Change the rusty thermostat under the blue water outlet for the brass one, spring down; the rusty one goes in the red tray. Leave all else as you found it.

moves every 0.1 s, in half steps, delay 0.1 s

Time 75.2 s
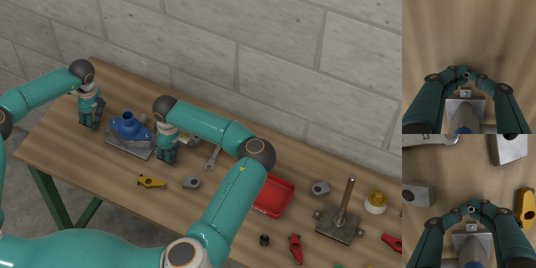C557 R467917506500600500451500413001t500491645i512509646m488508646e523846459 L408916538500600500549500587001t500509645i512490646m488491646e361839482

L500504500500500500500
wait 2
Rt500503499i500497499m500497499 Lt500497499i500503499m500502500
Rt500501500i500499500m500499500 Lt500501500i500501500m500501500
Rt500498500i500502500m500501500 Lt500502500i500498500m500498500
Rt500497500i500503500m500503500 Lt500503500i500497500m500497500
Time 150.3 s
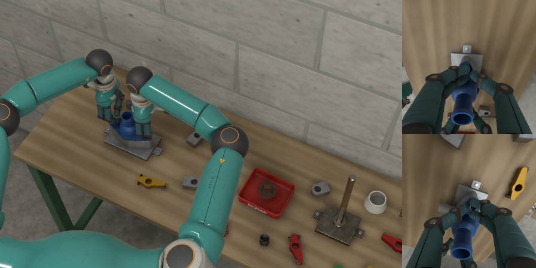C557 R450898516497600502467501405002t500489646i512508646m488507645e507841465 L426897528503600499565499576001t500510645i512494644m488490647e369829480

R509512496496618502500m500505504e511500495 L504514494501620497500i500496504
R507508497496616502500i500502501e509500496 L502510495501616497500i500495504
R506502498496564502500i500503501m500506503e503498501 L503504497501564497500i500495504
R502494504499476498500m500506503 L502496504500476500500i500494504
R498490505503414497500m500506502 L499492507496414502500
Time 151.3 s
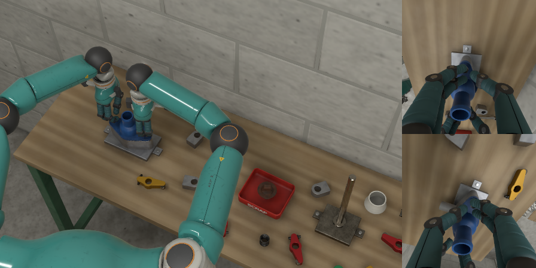C557 R449896517497600502514502401005t500489646i512510647m488512648e506840466 L425896529503600499524501597004t500510645i512489647m488490647e369827480

R496520500504438498500m500498499 L494520501498438501500
R503520501498526501500 L501518502500526500500
R508522503496590502500 L506520499502590499500
R508520503496614502500e506506499 L506518499504614498500
R509518501494620502500e508502499 L507518497503620497500i500497502
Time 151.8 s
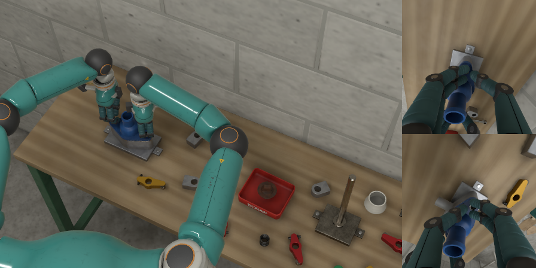C557 R449898517497600502490502401001t500489646i512509647m488505644e506841466 L426897529503600499547499588002t500510645i512493644m488490647e369829480

R511514500494622502500m500506504e508502499 L505516496501622497500i500496503
R509512496494620502500m500506504e511502495 L505514496504620498500i500495504
R507508495496616502500i500503501e509500496 L502510495504616498500i500494504
R506502498497562499500m500507504 L501502497501564497500i500494504
R502492504499474498500 L500496504497474499500i500495504
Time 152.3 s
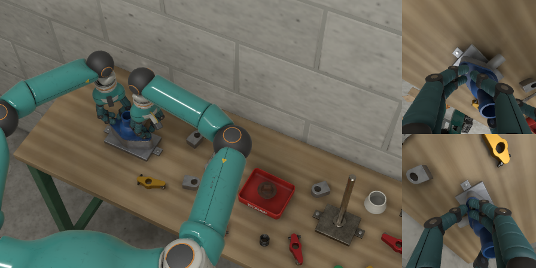C557 R451897516497600502414499450002t500489646i512509646m488508646e508840465 L426896527503600499599497514003t500510645i512492646m488490647e367830481

R493482499501412497500i500503501m500506503 L496486500496412502500i500495503
R479474487504390498500i500501500 L488476488496390502500
R477476482504412498500i500499500m500501500e494486501 L484476483498412501500i500501499e479468496
R487488490502456499500m500497498 L492488491498456501500i500503498
hold
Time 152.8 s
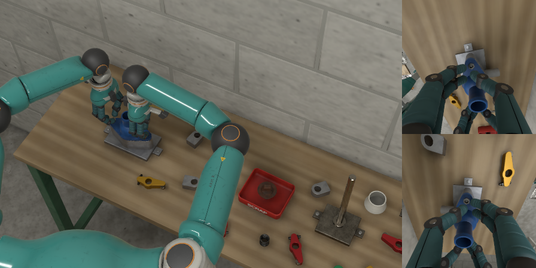C557 R447892514497600502468501405005t500489646i512510647m488512648e507838465 L424892525503600499565499576004t500510645i512489648m488490647e364825479

L501502502
L500500500
hold
R501502502500492500500 L501502502500492500500
R507514512502452499500 L504514516498452501500
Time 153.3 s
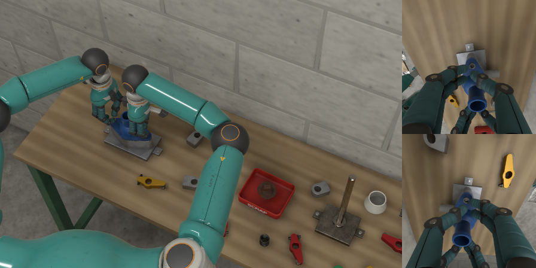C557 R448892514497600502471501404004t500489646i512509647m488510647e507838465 L424892525503600499563499578003t500510645i512490647m488490647e364825479

R512526523503410497500 L507528527496410502500
R505528517503392497500 L502530521497392503500
R496524506504402498500e496508502 L495524509499402503500
R498518501502480499500 L496518502500480500500
R504520500498564501500m500501501 L503520501502564499500
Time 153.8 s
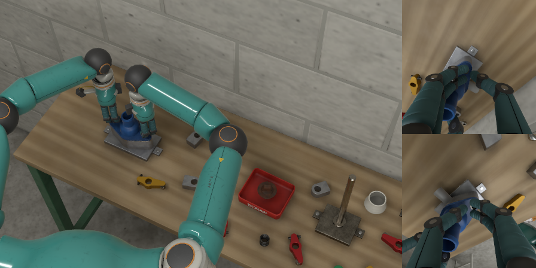C557 R449897517497600502537503407003t500489646i512509647m488508645e506841466 L425897529503600499500501600002t500510645i512492645m488490647e368827480

R507520501496606502500 L506518499502606499500
R512516502496616502500m500503502e510504498 L506518499502618499500i500497503
R511514500494620502500i500502501e510500498 L505516496503620497500i500495504e496510502
R510514498494620502500i500503501m500503502e509502496 L504516494503620497500
R509512496496618502500e511502495 L504512494503618497500i500493505
